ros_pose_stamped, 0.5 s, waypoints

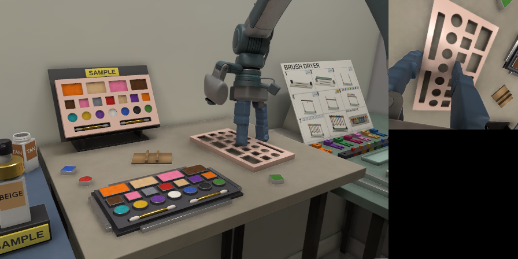R 432 -381 25, -10 22 -97, 34 92 18, 63. Base. Camera 132 315 291, 51 -80 -31, -84 -55 2
pose: {position: {x: 0.4324, y: -0.3811, z: 0.0249}, orientation: {x: -0.167, y: -0.978, z: -0.103, w: 0.067}}
gripper: {position: 0.0632}
base: {forward: 0.0000, left: 0.0000, turn_left: 0.000}

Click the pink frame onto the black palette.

pose: {position: {x: 0.4325, y: -0.3783, z: 0.0328}, orientation: {x: -0.174, y: -0.978, z: -0.097, w: 0.069}}
gripper: {position: 0.0554}
